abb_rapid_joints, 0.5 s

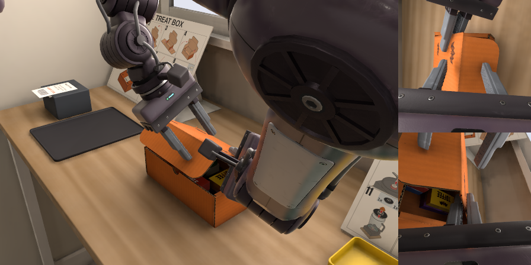R joints 40 59 -99 90 17 25 -12, 452 -135 117, 45 83 -33, 55 3 84, 6. L joints 78 8 -115 104 -45 -45 81, 393 -99 153, 44 -30 -85, -89 -3 -45, 56. Torso joints 903. Base. Camera 38 -542 471, 56 69 -47, 78 -63 0
T_ROB_R: MoveAbsJ [39.7,59.1,-98.6,90.2,17.4,25.3,-11.8], vmax, fine, tool0;
T_ROB_R: g_MoveTo 6.3;
T_ROB_L: MoveAbsJ [77.6,8.3,-115.0,104.2,-44.9,-44.8,80.5], vmax, fine, tool0;
T_ROB_L: g_MoveTo 55.7;
Set_torso [903.3];
Set_base [0.0,0.0,0.0];

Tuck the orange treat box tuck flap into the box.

T_ROB_R: MoveAbsJ [36.9,57.5,-98.3,87.7,22.1,27.7,-14.5], vmax, fine, tool0;
T_ROB_R: g_MoveTo 0.3;
T_ROB_L: MoveAbsJ [76.9,6.9,-119.5,98.7,-37.0,-45.5,75.0], vmax, fine, tool0;
T_ROB_L: g_MoveTo 56.1;
Set_base [0.0,0.1,0.0];
